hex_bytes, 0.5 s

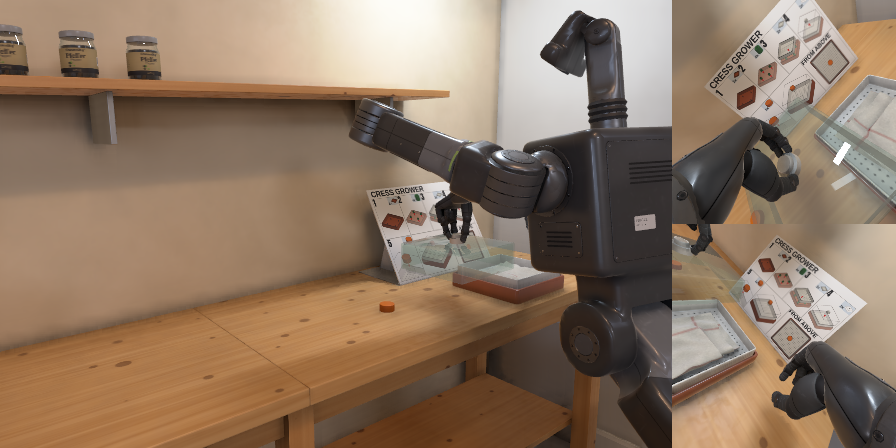R 612 324 1583, -16 98 -9, -89 -10 44, 8, tips 15 30 124, 15 63 125, 6 44 74, -10 40 66, -21 39 60. L 315 290 1361, 1 100 -2, 38 -2 -93, 30, tips 15 -20 124, 23 -65 125, 6 -67 125, -10 -43 56, -22 -42 51. Base. Camera 1156, 0 18 98, 100 2 0

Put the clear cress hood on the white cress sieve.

800800800800800800E8D800800800800800800800800800800800800800800800D58809801800800800D6A800800800800800800800800800800800800800800800800800800
